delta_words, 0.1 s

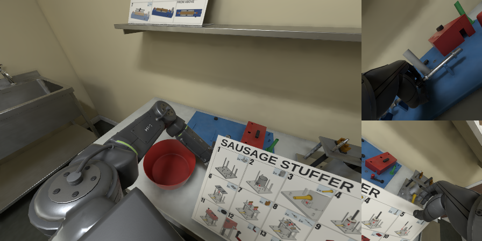R 491 264 73, 0 100 -1, 65 1 76, 21, tips 12 22 105, 20 56 105, 5 56 105, -8 34 55, -18 33 50. L 223 598 428, 18 92 36, -42 40 -81, 6, tips 14 -25 90, 15 -50 92, 5 -37 55, -8 -33 49, -18 -33 45. Base. Head 41 40. Camera 621, 0 65 76, 100 0 0

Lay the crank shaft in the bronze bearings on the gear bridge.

R right 0 open 1t501500500m500500500r500501499l501500499 L up 19 tipaway 0 close 6t501490496i502512494m500500499r500499499l500500499 B500500500 E500500
